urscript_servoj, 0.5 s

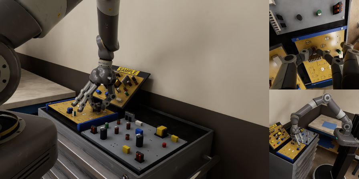R joints 19 47 31 90 -38 63 -136, 645 47 57, -8 9 -99, -71 69 12, 11, tips 0 -17 175, 30 94 177, 0 17 177, -30 104 173. Torso joints 899. Base. Camera -177 -329 378, 93 25 -26, 27 -96 5
servoj([0.3362, 0.8228, 0.5369, 1.5659, -0.6580, 1.1047, -2.3756])
rq_move(237)
set_thumb([0.000, -0.017, 0.175])
set_index([0.030, 0.094, 0.177])
set_middle([0.000, 0.017, 0.177])
set_ring([-0.030, 0.104, 0.173])
set_torso([0.899])
set_base([0.000, 0.000, 0.0000])

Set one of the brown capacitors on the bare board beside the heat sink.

servoj([0.3321, 0.8385, 0.5312, 1.5659, -0.6603, 1.0874, -2.3670])
rq_move(255)
set_thumb([0.000, -0.009, 0.172])
set_middle([0.000, 0.004, 0.173])
set_ring([-0.030, 0.108, 0.170])
set_base([0.000, 0.000, 0.0005])
